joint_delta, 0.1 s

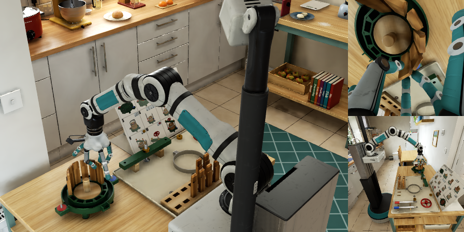R joints -3 56 70 1 54 93, 724 41 156, 0 1 -100, 0 -100 -1, 22, tips 0 -19 147, 107 -35 134, 11 15 146, -11 16 147, -105 -34 136. Torso joints 864. Base. Camera -493 864 1251, 60 -61 -52, -72 -70 0

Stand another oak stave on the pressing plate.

R503470517499513508501t500500500i505499496m501501500r500500500l493497494 B500500500
